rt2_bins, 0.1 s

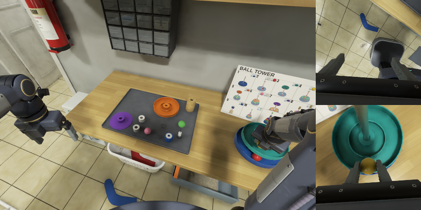R 379 -468 117, 28 -32 -91, -76 -65 0, 36. L 327 353 250, 0 0 -100, 9 -100 0, 110. Base. Head 0 45. Camera 53 0 692, 71 0 -71, 0 -100 0

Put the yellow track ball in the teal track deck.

0 128 128 122 128 128 128 254 128 128 128 128 128 128 0 128 128 128 128 128
